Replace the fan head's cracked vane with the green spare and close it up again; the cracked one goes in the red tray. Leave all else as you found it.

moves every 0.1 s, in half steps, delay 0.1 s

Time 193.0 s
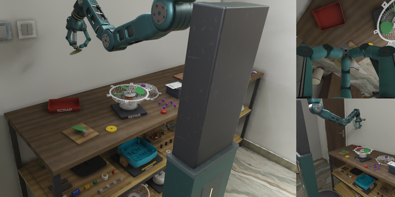C526 R417587562500600500587500451012t500484637i514508636m491505637e470559508

R500526500e500528500
R500534500e500534500
R500542500e500540500
R500548500e501546498
R500554500e501548498
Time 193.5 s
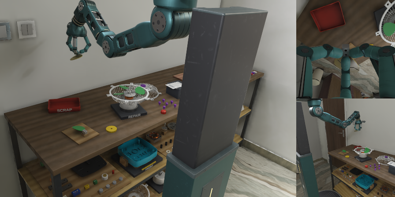C526 R417596562500600500587500451012t500484637i514508636m491505637e470569508

R500548500e501546498
R500542500e500542500
R500540500e500542500
R501540498e500542500
R501540498e500542500
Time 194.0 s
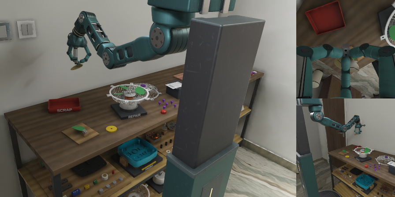C526 R417607562500600500587500451012t500484637i514508636m491505637e470579508

R500542500e500542500
R500544500e500542500
R500540500e500540500
R500538500e500540500
R500538500e499540502
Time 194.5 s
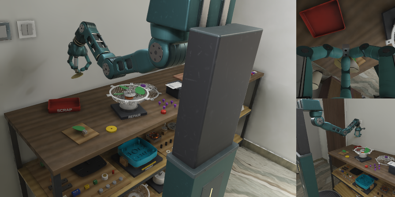C526 R417619562500600500587500451012t500484637i514508636m491505637e470590508

R500540500e500542500
R500544500e500544500
R500544500e500544500
R500544500e500544500
R500544500e500544500
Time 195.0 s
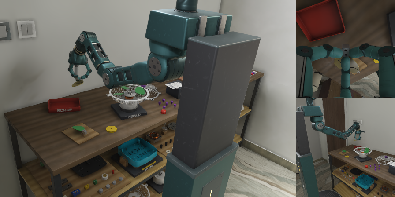C526 R417630562500600500587500451012t500484637i514508636m491505637e470602508

R500542500e500544500
R500544500e500546500
R500544500e500544500
R500542500e500542500
R500542500e500542500
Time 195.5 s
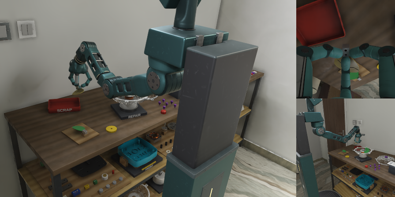C526 R417642562500600500587500451012t500484637i514508636m491505637e470614508

R501542498e500544500
R501540498e500542500
R500532500e499536502
R500522500i491495494m505498497e498528504
R500512500e499516502
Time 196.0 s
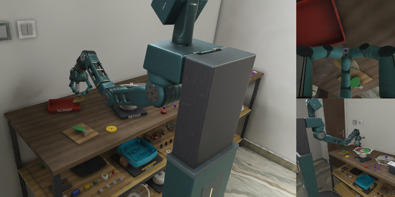C526 R417652562500600500587500451012t500484637i514508636m491505637e470624508

hold
hold
hold
hold
R487504509503502504500
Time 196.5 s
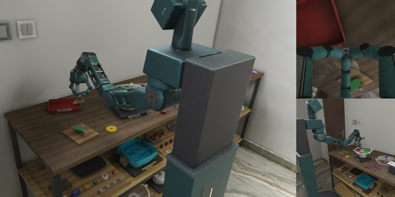C526 R417654562500600500587500451012t500484637i514508637m491505637e470626508

R473508518506502505500
R456510525509504509500
R443512532512504511500
R436512537513504514500i490495493m505498496
R437510535515506514500t500510492i489494492m506497495
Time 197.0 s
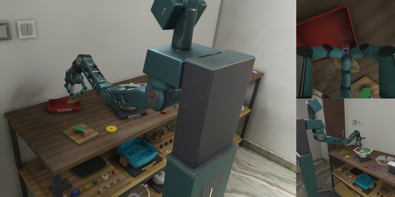C526 R406656568493600507586509449012t500484637i514508637m491505637e467623508

R450510528512504511500i488494491m508497494
R465508520509502509500t500511491i488493491m508496494
R480502512m508497494
Rt500510492i489494492m506498495
R497500501502502501500t500508493i491495494m505499497
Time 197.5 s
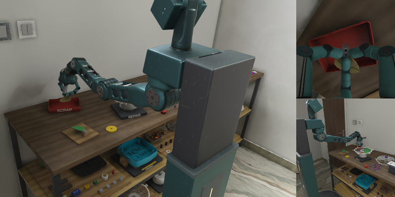C526 R396658574486598514583520448012t500484637i514508636m491505637e463615508

Rm505499497
Rm505499497
Rm505499498
R500502500m505499498
R500512500m505499498
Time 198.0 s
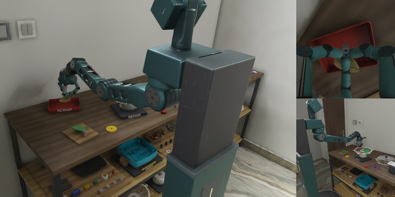C526 R396658574486598515583520447012t500484636i514508637m491505637e463616508

R501526498500498500500m505499497
R501542498
R503550499
R503546499
R500534500
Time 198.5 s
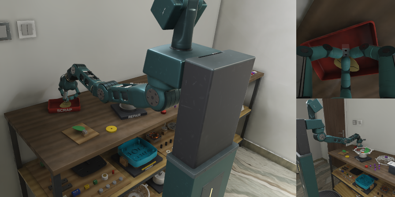C526 R396668574486598515583520448012t500484636i514508637m491505637e464618508

R497518501t500508494m505499496
R498510499m505499497
R500504500
R500504500i490495493m504499498
Rt500507495i490495492m504499497
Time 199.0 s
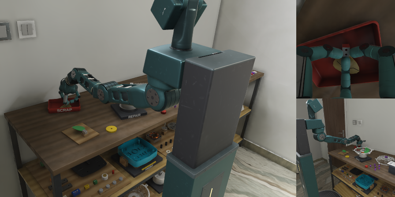C526 R396672574486598515583520448011t500485635i515509637m491505636e464619507

Ri489495492m504499498
Rm504499498
Rm504499498
Rt500505497i492496494m503499498
Rt500502499i497499498m501500499
Rt500499500i501500500m499500500
Rt500498500i501501500m499501500
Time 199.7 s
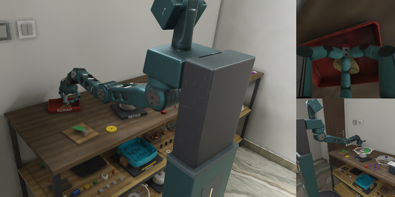C526 R396672574486598515583520448012t500485635i515509637m491505636e464619508

Rt500497500i502501500m498501500
Rt500495500i504502500m493504500
Rt500494500i504502499m490506500
Rt500496501
hold
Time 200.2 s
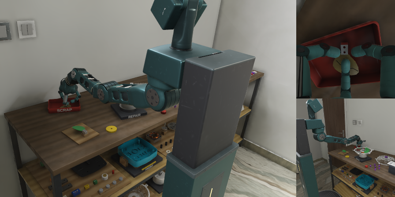C526 R396672574486598515583520448024t500479635i519511637m484509636e464619507

hold
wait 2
R500494500
R500488500
R500478500
R501466498
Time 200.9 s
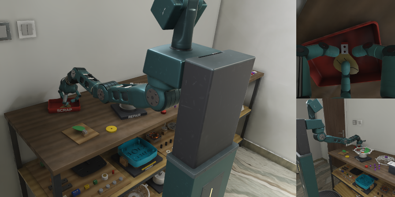C526 R396670574486598515583520448028t500478636i520511636m481511636e464619507

R500448500
R500434500
R500414500
R503402499
R500392500
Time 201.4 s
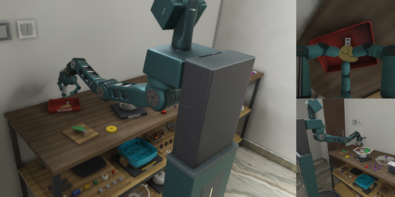C526 R396656574486598515583520448028t500478636i520511636m481511636e463615508

R498394499
R492404489500496500500
R480420477501492498500
R464446457501486498500
R450470439501480498500
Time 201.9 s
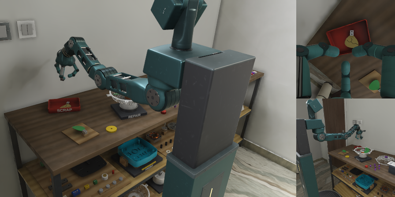C526 R394630571485598515585520451028t500478636i520511636m481511636e460602510

R441488423501474498500
R438496415502472496500
R438500410502472496500
R442500407501470498500
R444500407501470498500
